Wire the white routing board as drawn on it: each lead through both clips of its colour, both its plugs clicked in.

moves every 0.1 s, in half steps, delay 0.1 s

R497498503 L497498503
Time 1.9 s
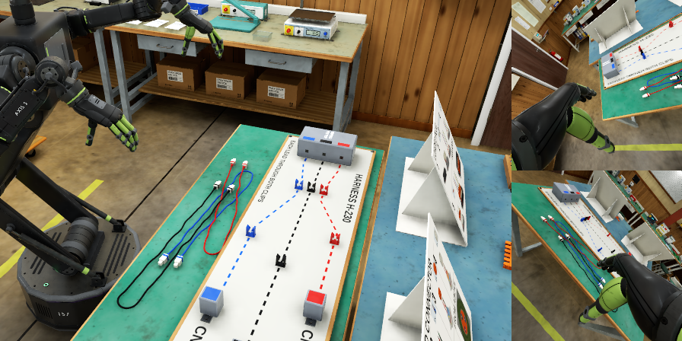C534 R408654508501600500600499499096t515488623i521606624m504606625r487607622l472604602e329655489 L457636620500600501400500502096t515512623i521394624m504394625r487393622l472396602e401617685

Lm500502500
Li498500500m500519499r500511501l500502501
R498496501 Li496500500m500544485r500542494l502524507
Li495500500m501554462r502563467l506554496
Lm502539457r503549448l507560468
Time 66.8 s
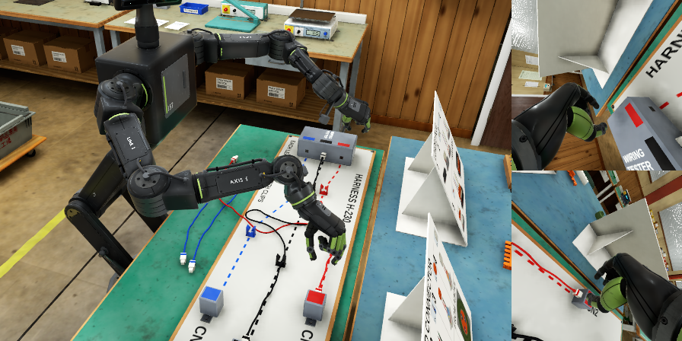C534 R541688440495595468595495471019t516523624i515571625m506543574r490541566l478539559e444651451 L587690593518585550406500534019t515477624i516429625m506456574r490460566l478461560e521636646

B477484500
B465476500
B457471499
B453468499
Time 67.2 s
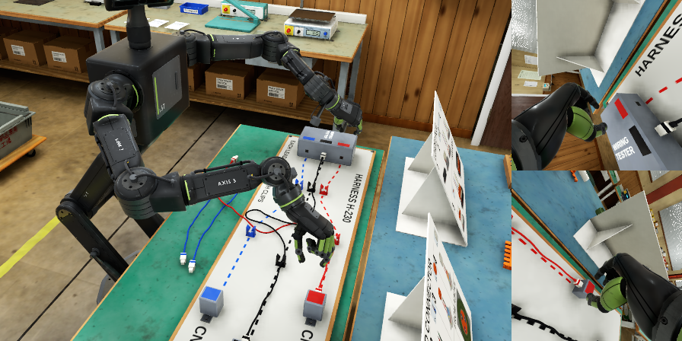C534 R531688438495595468596495471019t516523624i515571625m506543574r490541566l479539560e433651447 L577691591517585550406499534019t515477624i516429625m506456574r490460566l478461560e511636644

B453467500
B456469500
B462474500
B471481500
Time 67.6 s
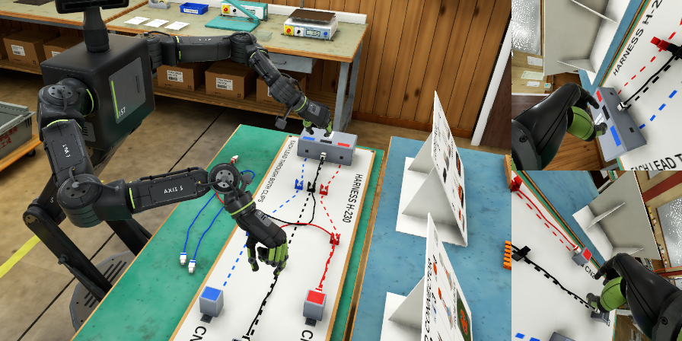C534 R505688430495595468595495470019t516523624i515571625m506543574r490541566l479539560e409651441 L551689583518585550406500534019t515477624i516429625m506456574r490460566l478461560e487636636

B482488500
hold
hold
hold
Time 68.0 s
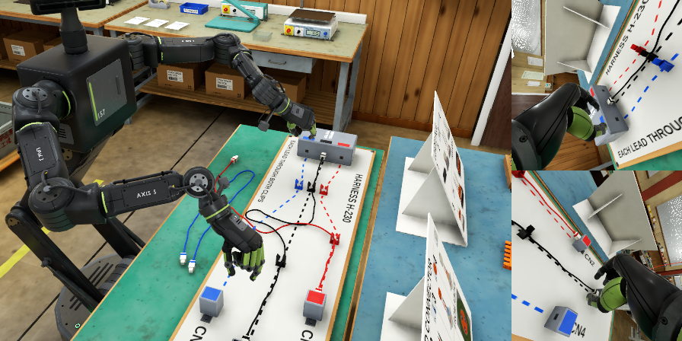C534 R495688428496595468595495471019t516523624i515571625m506543574r490541566l479539560e400651438 L541689581518585550406500534019t515477624i516429625m506456574r490460566l478461560e477636633

hold
hold
hold
hold
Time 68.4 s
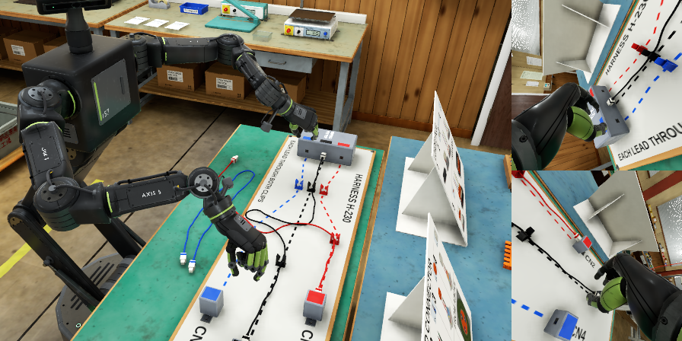C534 R497688428495595468595495471019t516523624i515571625m506543574r490541566l479539560e400651438 L542690581518585550406499534019t515477624i516429625m506456574r490460566l478461560e477636633

hold
hold
hold
L480500503500502500500
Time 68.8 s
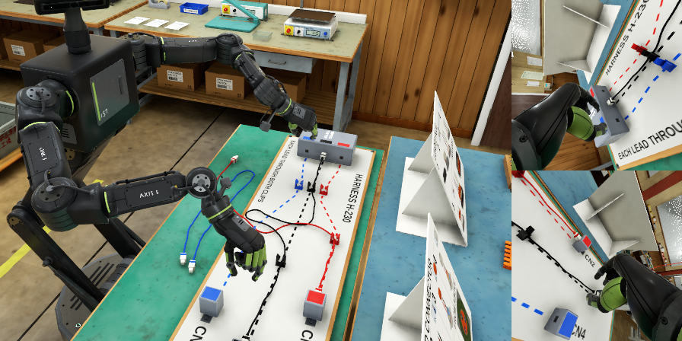C534 R496688428495595468595495471019t516523624i515571625m506543574r490541566l479539560e400651438 L542690581518585550406500534019t515477624i516429625m506456574r490460566l478461560e477636633

L460500506
L434504511499506498500
L410510511499508498500
L392514513500508500500e483506542
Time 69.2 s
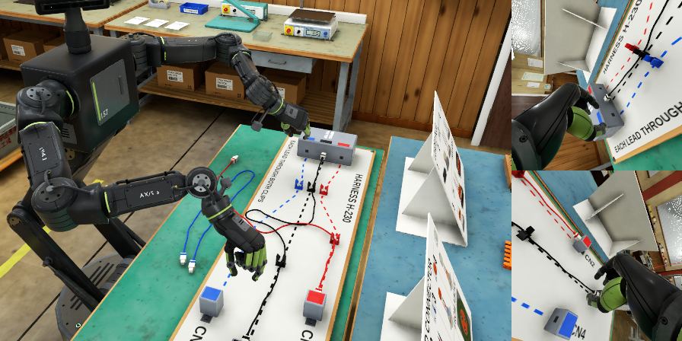C534 R496688428495595468595495471019t516523624i515571625m506543574r490541566l479539560e400651438 L534691581520585549407500537019t515477624i516429625m506456574r490460566l478461560e476637638

L380516515501510502500e483502540
L376516515500510500500e483510536
R498498501 L378518514500510500500e487514522
L392526513501508502500
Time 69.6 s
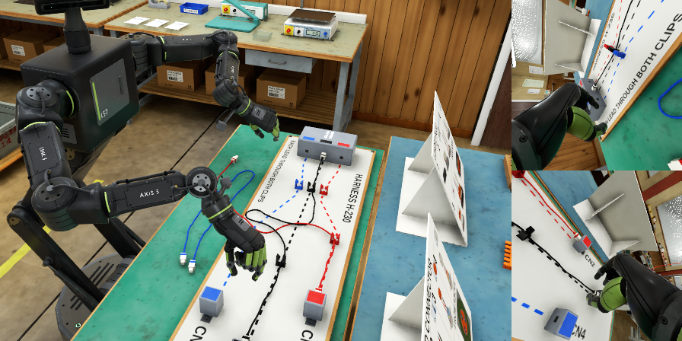C534 R496688428495595468595495471019t516523624i515571625m506543574r490541566l479539560e400651438 L505695584524585547410501545019t515477624i516429625m506456574r490460566l478461560e471639649

L410536511501506502500
L429548509
L444554505
L461544503
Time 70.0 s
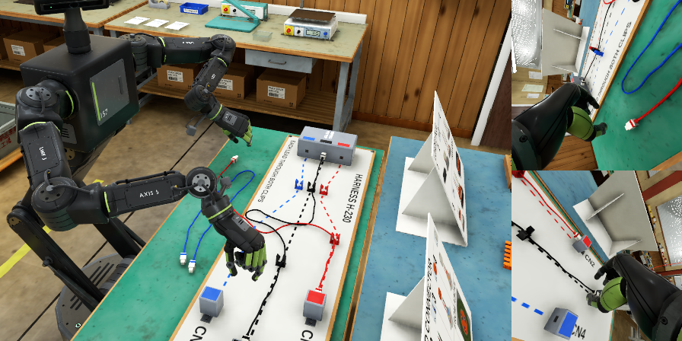C534 R496688428495595468595495471019t516523624i515571625m506543574r490541566l479539560e400651438 L487704586526585546412500548019t515477624i516429625m506456574r490460566l478461560e470646649

L474530503
L486514503
L494504502
hold
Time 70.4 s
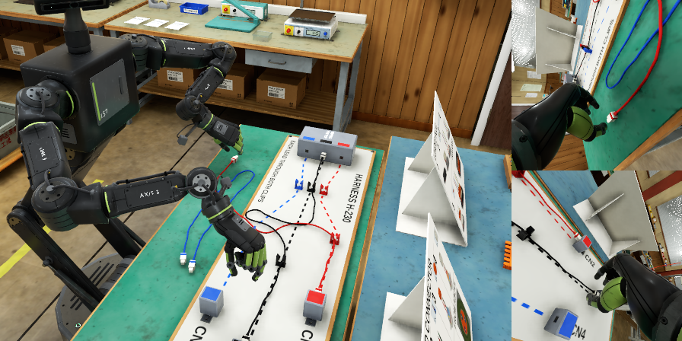C534 R496688428495595468595495471019t516523624i515571625m506543574r490541566l479539560e400651438 L483709587526585547412500548019t515477624i516429625m506456574r490460566l478461560e470649648

L498498501
Le503492497
hold
hold
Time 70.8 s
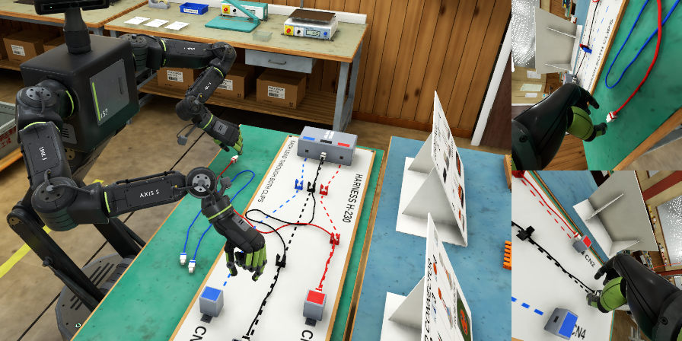C534 R496688428495595468595495471019t516523624i515571625m506543574r490541566l479539560e400651438 L482709587525585547412500548019t515477624i516429625m506456574r490460566l478461560e470649647

hold
L498508501t500496500i500504500
L496520501
L496526501
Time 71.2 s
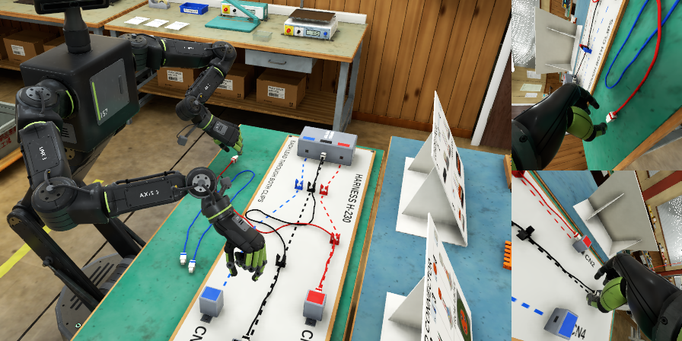C534 R496688428495595468595495471019t516523624i515571625m506543574r490541566l479539560e400651438 L482710587525585547412500548018t515476624i516430625m506456574r490460566l478461560e470649647

L497528503t500496499i500503499r500500499
L497524503t500497500i500504500r500501500
L496520501t500497500r500501500
L496510501t500498501r500500501
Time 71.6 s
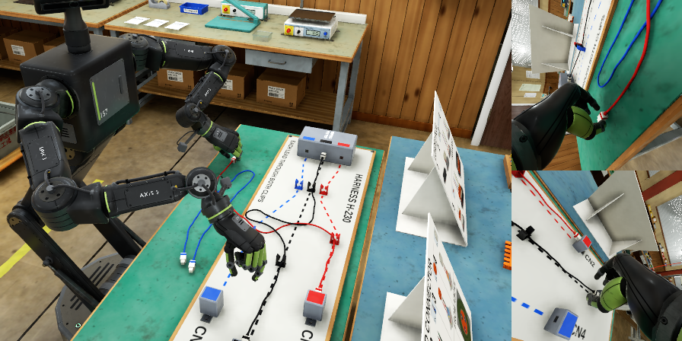C534 R496688428495595468595495471019t516523624i515571625m506543574r490541566l479539560e400651438 L482716587525585547412500548011t515471624i516434625m506456574r490460566l478461560e469652647

L496502501500502500500t500497500i500504500r500499500
Lt500496500i500504500
L498496501t500495500i500504500
L501482502i500504500
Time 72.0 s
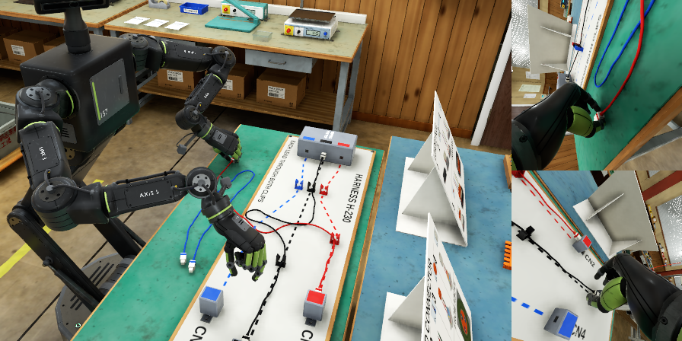C534 R496688428495595468595495471019t516523624i515571625m506543574r490541566l479539560e400651438 L482718587526585546413500549005t515468624i516439625m506456574r490460566l478461560e469653646

L500466500t500496499i500505499
L502452489t501490496i502511496m500500498r500500497l501499498e512476491
L509444473500498500500t501483493i503517493m500500497e520472474
L520438448500496500500t501482493m500500497r500500497l501500497
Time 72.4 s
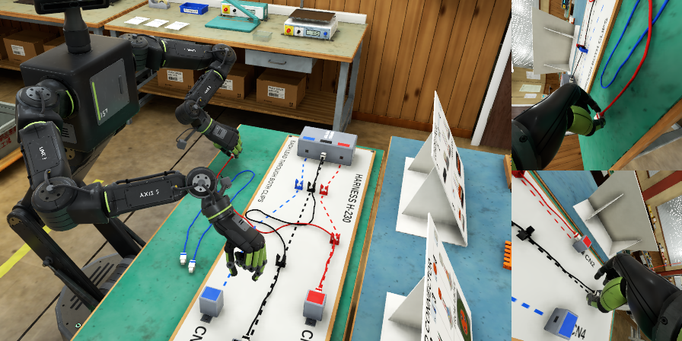C534 R496688428495595468595495471019t516523624i515571625m506543574r490541566l479539560e400651438 L482712586526585546413500549003t516466624i516441625m506456573r490459565l479461559e470650646

L529436426500496500500i503517494m500500497r500500497l500500498
L535442413500496500500m500500497r500500497l500500498
L535448409m500500497r500500497l500500498
L532454412500498500500t503483494m500500497r500500497l501499498e521476416
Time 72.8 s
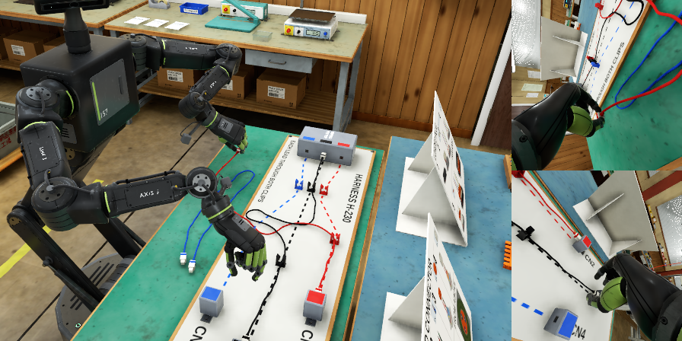C534 R496688428495595468595495471019t516523624i515571625m506543574r490541566l479539560e400651438 L490697568524585547411500546002t514465624i517441625m506456569r490460561l479460556e478645627

L530458423500496500500
L522468443i502518493m500500497r500499497l500499498
L513480466
L505490485m500500497l500500498
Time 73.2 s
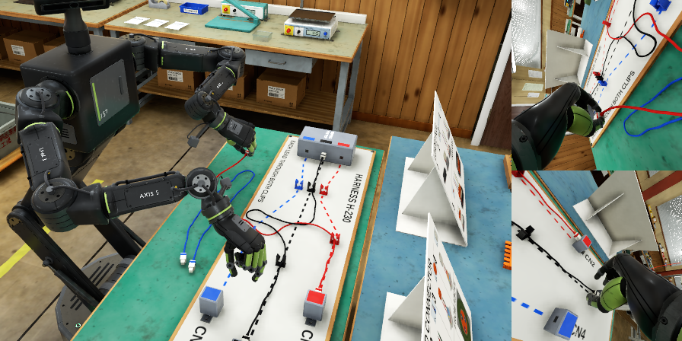C534 R496688427495595468595495471019t516523624i515571625m506543574r490541566l479539560e400651438 L495690554523585548410499544002t515465624i517441626m506456566r490459558l479459553e480641616

hold
Lt504483494m500499498r499499499l500499499
hold
B501499500
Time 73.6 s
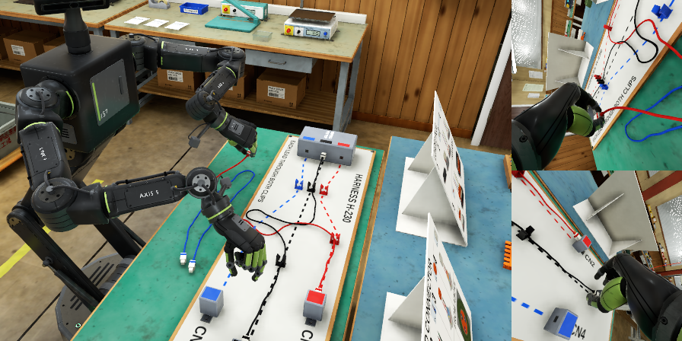C534 R496688428495595468595495471019t516523624i515571625m506543574r490541566l479539560e400651438 L496689551523585548410500544002t515465624i517441626m506456563r490459557l479459552e480641614

B507493500
L501498502 B518483500
B526475499
B528474499
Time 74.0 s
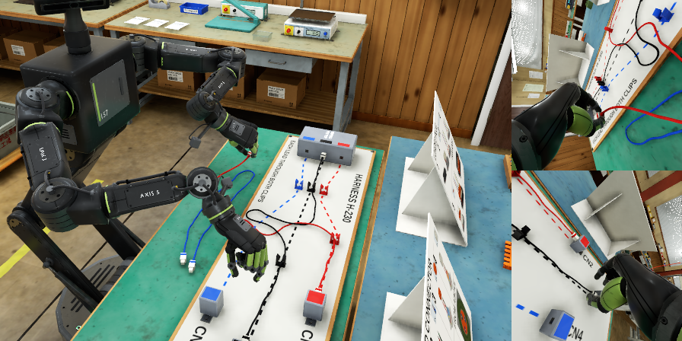C534 R499687423496595468595494471019t516523624i515571625m506543574r490541566l479539560e404651430 L499689547524585547410501544002t515465624i517441626m506455562r490458556l478458551e484641605

B522480499
B510491500
hold
hold
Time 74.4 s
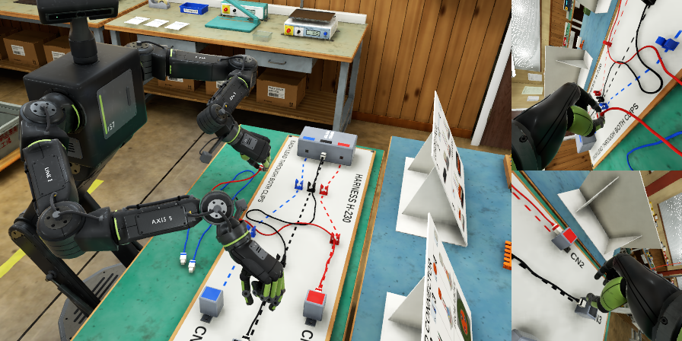C534 R505690409494595469595496470019t516523624i515571625m506543574r490541566l479539560e407651423 L506690533523584549410499544002t515465624i517441626m506455562r490458556l478458551e488641598

hold
hold
hold
Lt504483494r500499499
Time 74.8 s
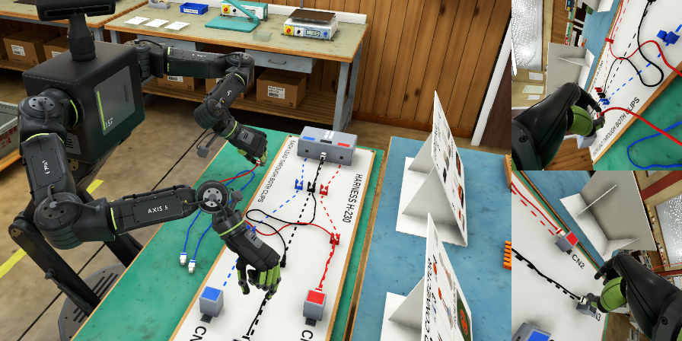C534 R503688413495595468595495470019t516523624i515571625m506543574r490541566l479539560e407651424 L504689537524585548410500544002t515465624i517441626m506455562r490458556l478458551e488641599

hold
hold
hold
L511492490499500498500
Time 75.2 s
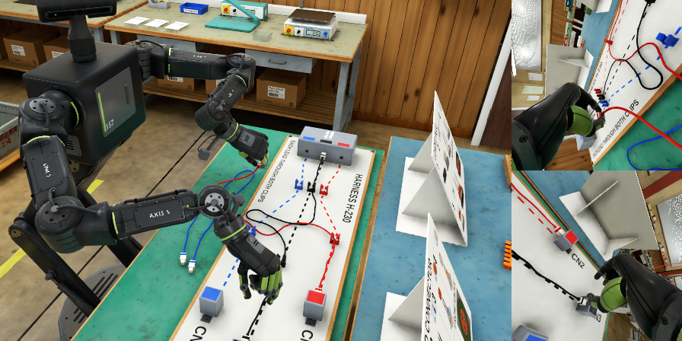C534 R504688412495595468595495470019t516523624i515571625m506543574r490541566l479539560e407651423 L504689536524585548410500544002t516465624i517441626m506455562r490457556l478458551e488641599

L524484472498498494500
L538472452497498491500
L552464437496498489500
L559460428493498488500
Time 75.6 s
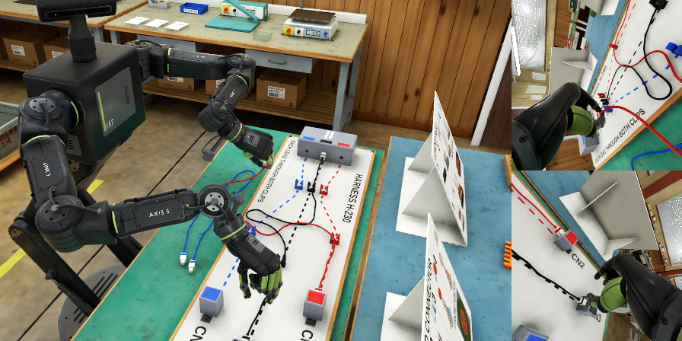C534 R504688412495595468595495470019t516523624i515571625m506543574r490541566l479539560e407651423 L511685528527584547410505543002t516465624i517441625m506455562r490457556l478458551e488638590

L565458426493496486500e492474431
L567456425493496486500
L566456423492498484500
L566456423494498483500
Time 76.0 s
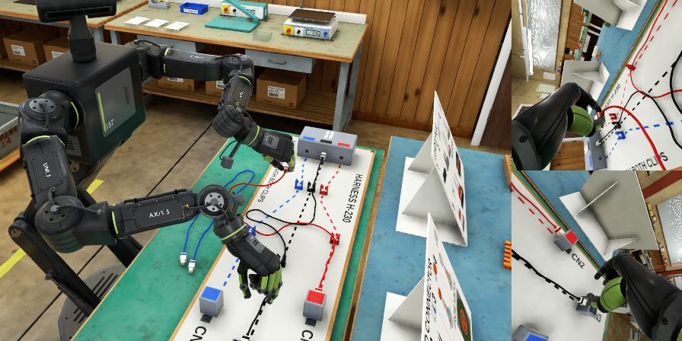C534 R504688412495595468595495470019t516523624i515571625m506543574r490541566l479539560e407651423 L525677513533583545410514540002t516465624i517441625m506455562r490457556l478458551e486634579

L567458425495498485500
L571470438493498488500
L574486458495496491500
L562518507499496504500
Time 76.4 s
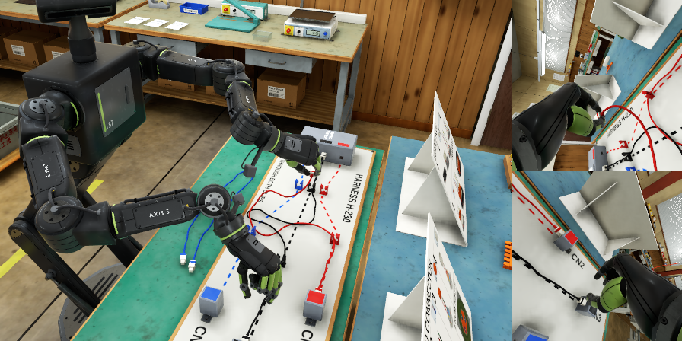C534 R504688412495595468595495470019t516523624i515571625m506543574r490541566l479539560e407651423 L541669497540581542411525537002t517465624i517441625m506455562r490457556l478458551e480632561

L543550559504498518500t504483494
L532566588506498521500e527522558
L525568593505498519500
L520568591504498518500
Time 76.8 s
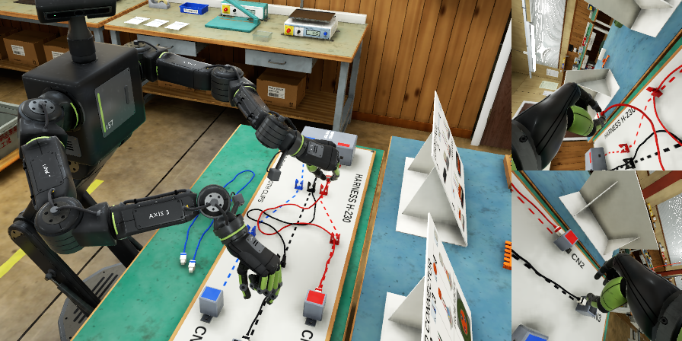C534 R504688412495595468595495470019t516523624i515571625m506543574r490541566l479539560e407651423 L551677506531583546408515535003t518466624i517441625m506455562r490457556l478458551e481636563

L517566589504496518500
L519564589505496513500
L519562589503498509500
L515554588e511520566
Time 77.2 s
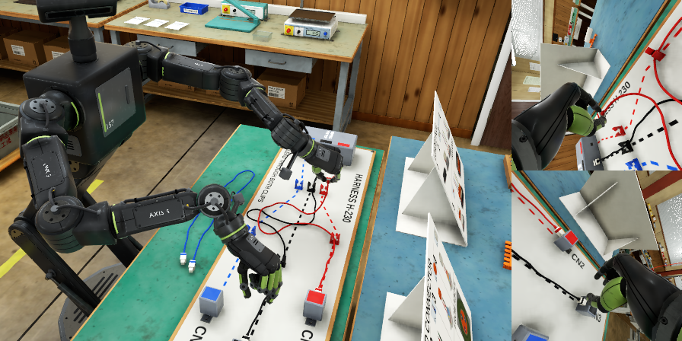C534 R504688412495595468595495470019t516523624i515571625m506543574r490541566l479539560e407651423 L555693525519585549406502533003t519466624i517441625m506455562r490457556l478458551e485643577

L510544586t500483494
L499528568
L489514546
L489504523
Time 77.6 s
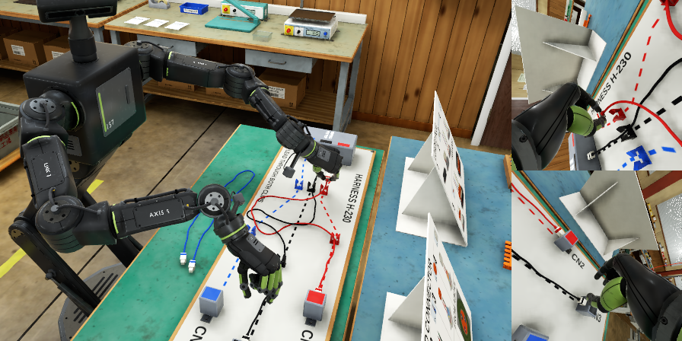C534 R504688413495595468595495470019t516523624i515571625m506543574r490541566l479539560e407651423 L557704543517585550406500533002t518465624i517441625m506455562r490457556l478458551e487647592

L495500508
hold
hold
hold
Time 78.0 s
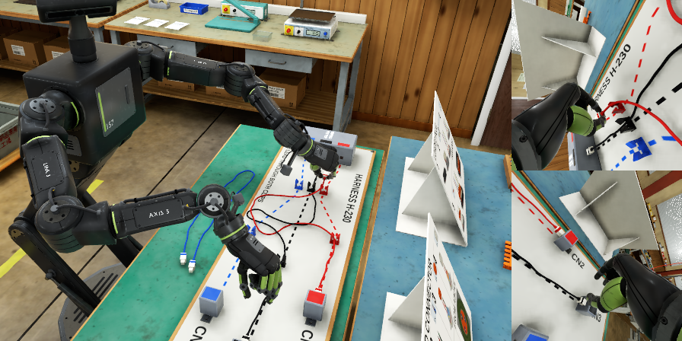C534 R504688412495595468595495470019t516523624i515571625m506543574r490541566l479539560e407651423 L556704546517585550406500533002t518465624i517441625m506455562r490457556l478458551e487647595

L497504499517500494500
L499512496532500488500
L498520494530500489500
L499524498521500493500
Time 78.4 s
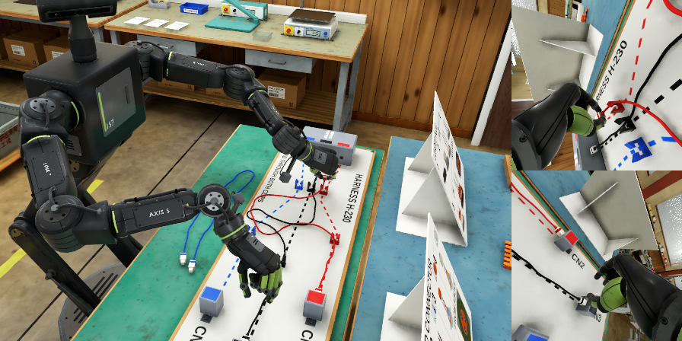C534 R504688413495595468595495470019t516523624i515571625m506543574r490541566l479539560e407651423 L557706546521578560406500533002t518465624i517441625m506455562r490457556l478458551e487648590

L501524508
L504522518
L504518522492502501500
L507510525484502504500
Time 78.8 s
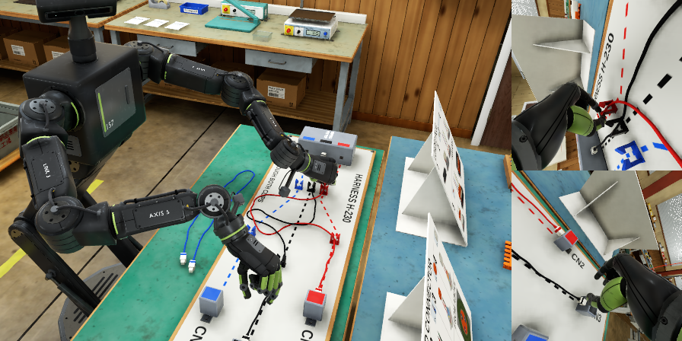C534 R504688412495595468595495470019t516523624i515571625m506543574r490541566l479539560e407651423 L557711547523571567406500533002t518465624i517441625m506455562r490457556l478458551e485651586

L515500541473506508500e504492571
L525492559465510508500e504484594
L545484565474510505500t500483494i502518492
L560484559488510502500
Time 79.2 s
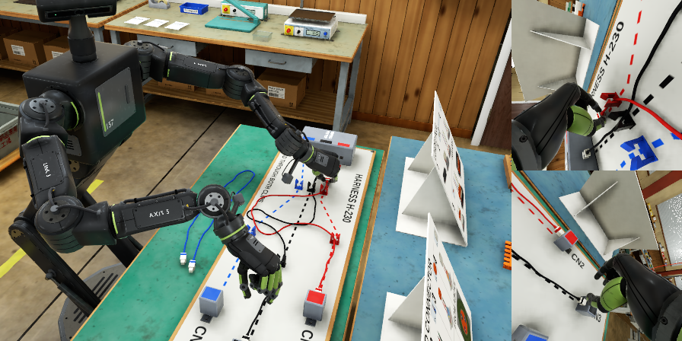C534 R504688412495595468595495470019t516523624i515571625m506543574r490541566l479539560e407651423 L561712554522583551407502537002t518465624i517441625m506455562r490457556l478458551e486650601

L564474549496506501500
L557464541500504500500
L540464528
L525472521
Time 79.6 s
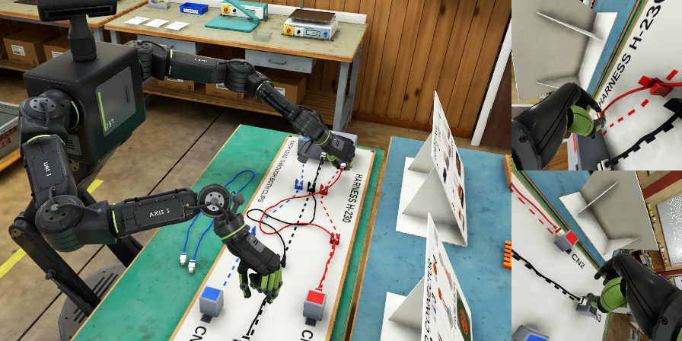C534 R504688413495595468595495470019t516523624i515571625m506543574r490541566l479539560e407651423 L574707565523586546409502542002t517466624i517441625m506455562r490457556l478458551e487648605

L510484511
hold
hold
R498498501
hold
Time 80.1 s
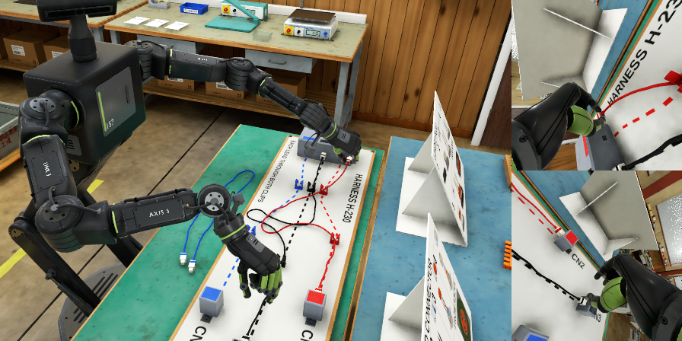C534 R504688413495595468595495470019t516523624i515571625m506543574r490541566l479539560e407651423 L578704568524586546409503542002t517466624i517441625m506455562r490457556l478458551e487646604

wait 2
L486506514500496500500
L475514524501494502500
L473516525501494502500
L476514521500494500500
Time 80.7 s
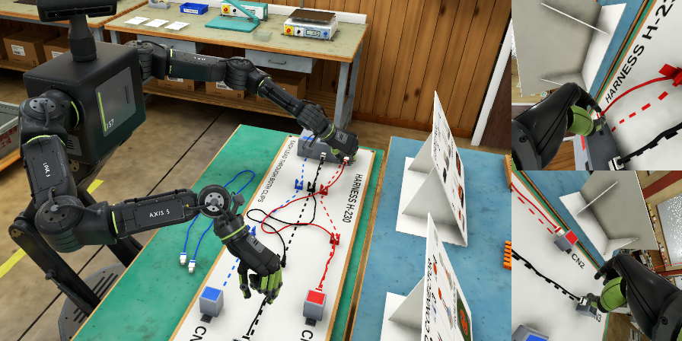C534 R504688412495595468595495470019t516523624i515571625m506543574r490541566l479539560e407651423 L575706570522586547408502540002t517466624i517441625m506455562r490457556l478458551e486647607

L484508514500496500500
hold
hold
hold
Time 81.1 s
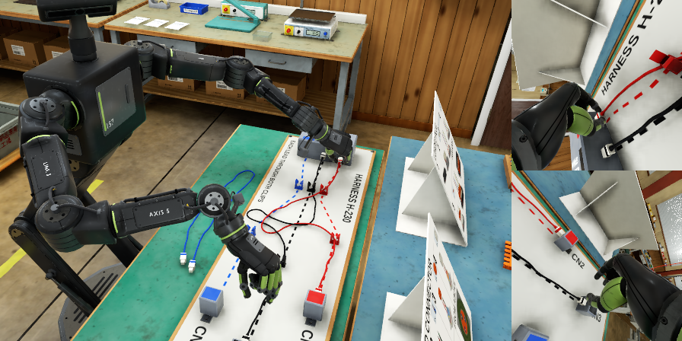C534 R504688413495595468595495470019t516523624i515571625m506543574r490541566l479539560e407651423 L572708573521586547407502537002t517466624i517441625m506455562r490457556l478458551e486648611

Lt500483495
hold
hold
hold
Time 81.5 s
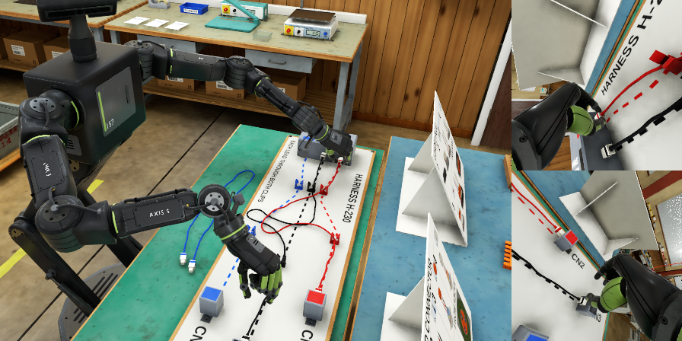C534 R504688413495595468595495470019t516523624i515571625m506543574r490541566l479539560e407651423 L572708573521586548407502537003t516466625i517442625m506455562r490457556l478458551e486648611

hold
L497498499
hold
hold
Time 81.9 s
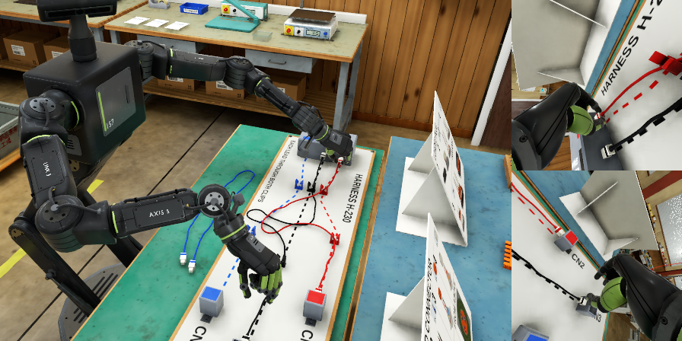C534 R504688413495595468595495470019t516523624i515571625m506543574r490541566l479539560e407651423 L572708573521586548407502537003t516466625i517442625m506455562r490457556l478458551e486648611

hold
L498498501501490502500
L501498502501484504500
L501498502501490502500
L499498504500496500500
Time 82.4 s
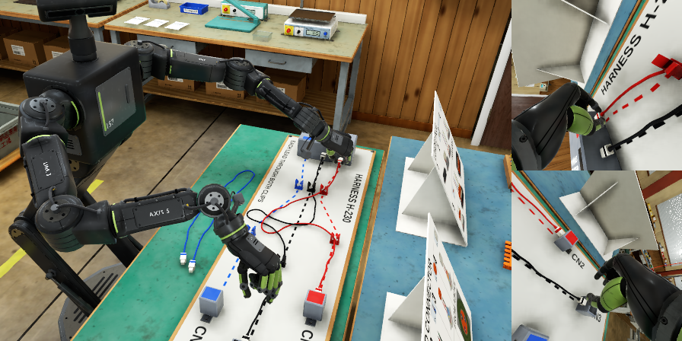C534 R504688413495595468595495470019t516523624i515571625m506543574r490541566l479539560e407651423 L572708573516586549405500531003t516466625i517442625m506455562r490457556l478458551e486648608

L499498509
L502498510
L502498512e500492500
L500498513t502482493i502517493
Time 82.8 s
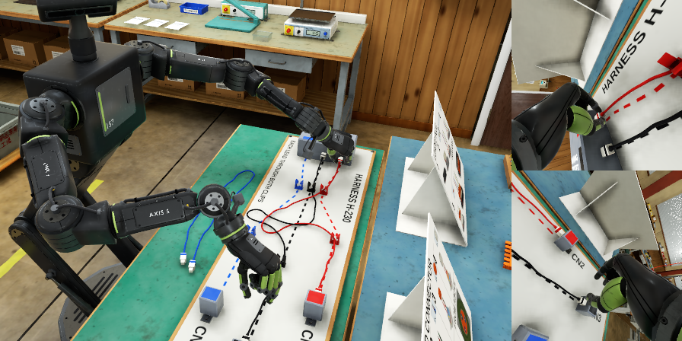C534 R504688413495595468595495470019t516523624i515571625m506543574r490541566l479539560e407651423 L573708574515585550404500530003t516466625i517442625m506455562r490457556l478458551e486648607

L500498517
L500500519
L500502517
hold
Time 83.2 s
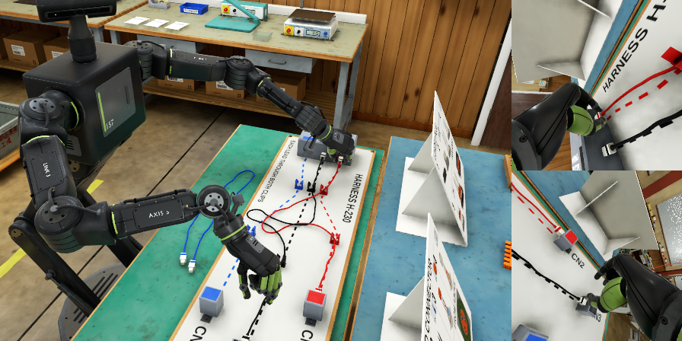C534 R503688412495595468595495470019t516523624i515571625m506543574r490541566l479539560e407651423 L573708576516586549405500530002t517466624i517442625m506455562r490457556l478458551e486647609

hold
L500502519t501478492i502520492m500500501
L498502524t503467485i505530484r500500501
L499502528t503465483i506532482
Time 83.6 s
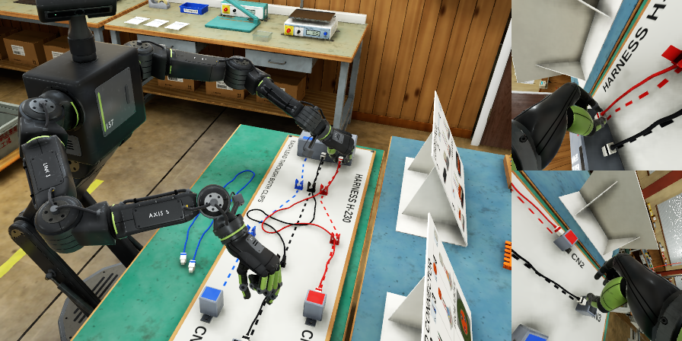C534 R503688412495595468595495470019t516523624i515571625m506543574r490541566l479539560e407651423 L573709576516586549405500531002t517466624i517442625m506455563r490457556l478458551e486647610

L501504532i507533482
L501504533r500499499
L503502533
L503504533
